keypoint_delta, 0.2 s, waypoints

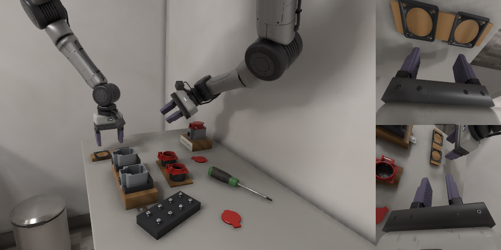R -66 222 816, -80 58 -15, -55 -62 55, 30. L -278 328 816, 0 100 0, -87 0 -50, 67. Base. Camera 372, 1 30 95, 100 -4 0

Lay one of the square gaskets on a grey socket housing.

R500500500500500500500500500 L500502500500499500500499500 B500500500
